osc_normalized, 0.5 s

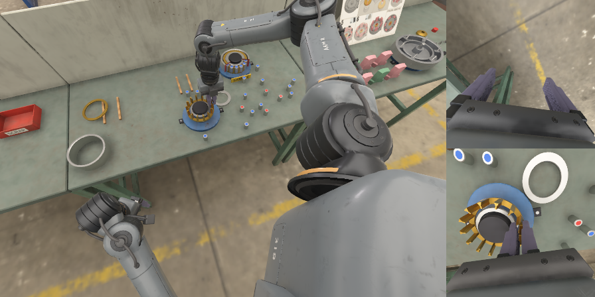R 383 -572 86, 2 1 -100, -81 -58 -2, 11. L 461 -35 85, 0 0 -100, 0 100 0, 94. Base. Head -73 64. Camera 177 -59 741, 12 -42 -90, -96 -29 0

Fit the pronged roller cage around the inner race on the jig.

[0.001, -0.002, -0.108, -0.006, 0.012, -0.001, 0.44, 0.000, 0.000, 0.000, 0.000, 0.000, 0.000, -1.00, 0.000, 0.000, 0.000, 0.000, 0.000]
